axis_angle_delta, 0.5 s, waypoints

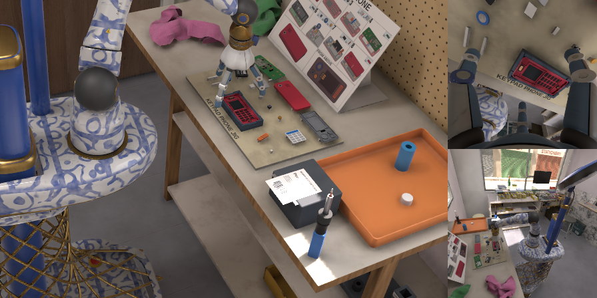R 456 43 62, 0 -1 -100, 14 -99 1, 142, tips 0 -82 147, 71 41 147, -70 41 147. Base. Camera -265 -1440 1351, 32 66 -68, 93 -35 10

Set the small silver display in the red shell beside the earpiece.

position: 11.4 -0.5 -0.3; rotation: -0.91 -0.09 -0.40 9.9; index: 0.0 0.0 0.0; middle: 0.0 0.0 0.0
base: 0.0 0.0 0.0
